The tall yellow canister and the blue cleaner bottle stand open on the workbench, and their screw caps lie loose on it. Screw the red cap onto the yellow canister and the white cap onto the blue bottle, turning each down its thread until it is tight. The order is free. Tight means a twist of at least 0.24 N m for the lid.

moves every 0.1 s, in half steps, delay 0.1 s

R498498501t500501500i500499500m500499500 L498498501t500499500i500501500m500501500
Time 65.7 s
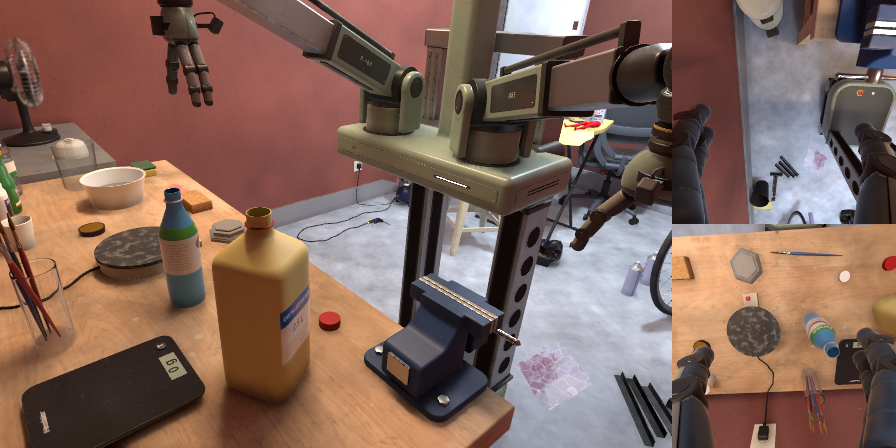C525 R428535470500600500561500420126t500425646i512574647m488574647e444485486 L596571373500600500439500579126t500575645i512426647m488426647e595516398

R500506500496506497500t500512500i500488500m500488500 L488500506500498500500t500488500i500512500m500512500
R504520498489516492500 L471504514500496500500
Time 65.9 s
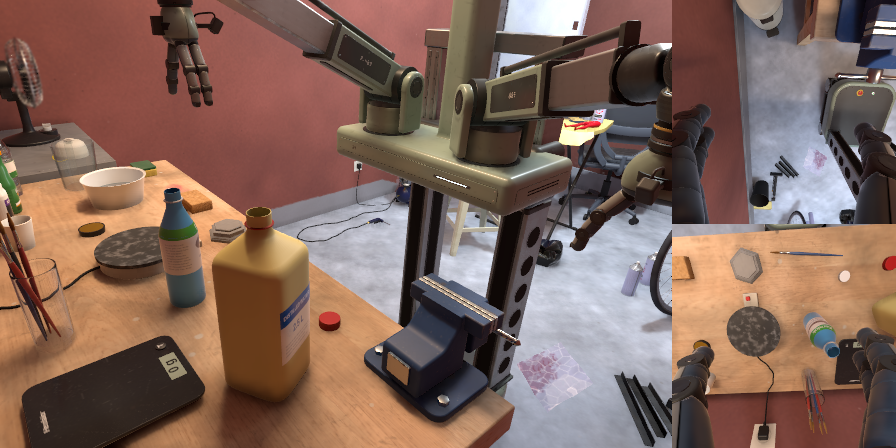C525 R428535470500600500561500420126t500426646i512573647m488573647e444485486 L596571373500600500439500579126t500574646i512427647m488427647e595516398

R504536496481528485500t500511499i500489499m500489499 L450508525500494500500t500489500i500511500m500511500
R505550493476538479500t500501500i500501500m500501500 L432512534500490500500t500492499i500511499m500511499
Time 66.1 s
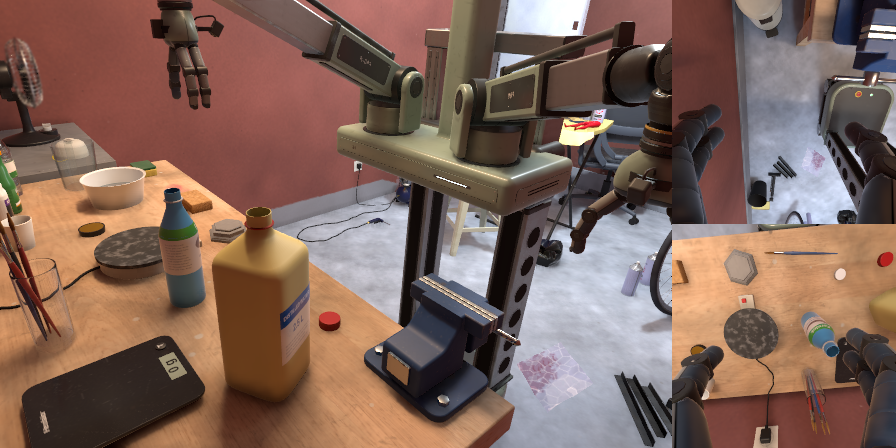C525 R428538470503600496556495417110t500436646i512563647m488563647e444486487 L593572375500600500438500579110t500565646i512437647m488437647e593516399

R507562487470548472500t500509502i500494502m500494502 L414518543500488500500t500494500i500511500m500511500
R509574487466556468500t500499500i500499500m500499500 L399522553500486500500t500494500i500511500m500511500
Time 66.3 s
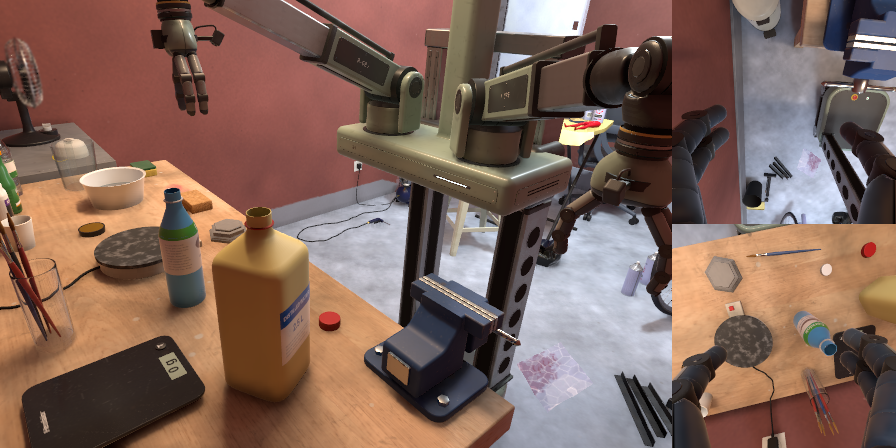C525 R429542469509599488545486412109t500437646i512563647m488563647e442490490 L587573378500600500436500576101t500560646i512442647m488442647e589517401

R509578487463562463500t500501499 L388522559500486500500t500494500i500512500m500512500
R509580487460564457500t500502500i500498500m500498500 L383522561500486500500t500493500i500512500m500512500
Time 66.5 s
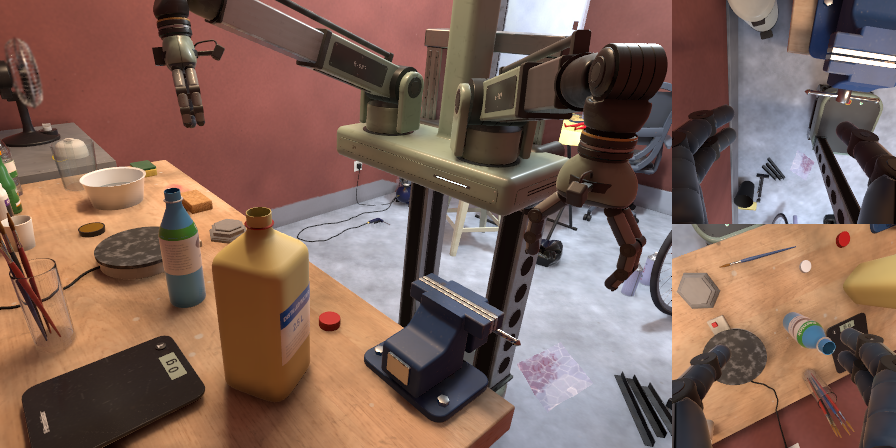C525 R430549467515596476526472408102t500440647i512559648m488559648e440497495 L578575382500600500432500574091t500557646i512449647m488449647e582519405

R506580486461564455500t500515501i500490501m500490501 L380522560501488502500t500492500i500512500m500512500
R504578487462564452500t500504500i500497500m500497500 L380524560501488502500t500492500i500505500m500505500
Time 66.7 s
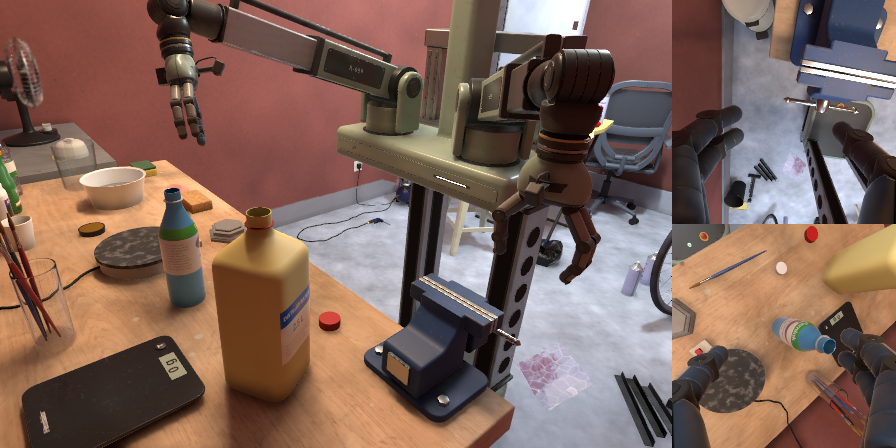C525 R431556465521590461503460409102t500440646i512559647m488559647e438506501 L567577388501600500429501571080t500553646i512456647m488456647e574521411

R503576487464564451500t500496499i500503499m500503499 L379524559501488502500t500491500i500505500m500505500
R501576488463562449500 L379524559500488500500t500491500i500504500m500504500
